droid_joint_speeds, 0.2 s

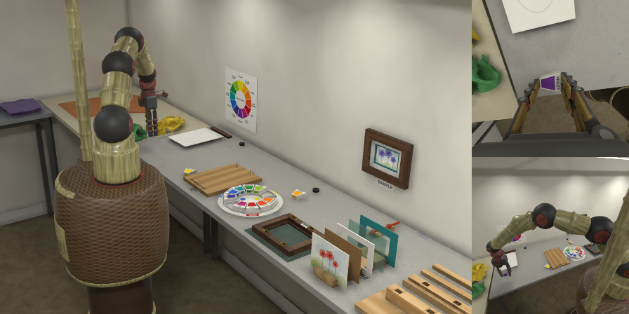R joints -64 43 24 60 0 52 -118, 362 667 923, 1 2 -100, 3 -100 -2, 47. Torso joints 278. Base. Camera -385 -1808 1846, 40 83 -38, 90 -44 0

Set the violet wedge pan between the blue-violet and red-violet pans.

[0.24, -0.65, 0.36, 0.74, 0.00, -0.46, 0.32, 0.69, 0.000, 0.000, 0.000, 0.00]
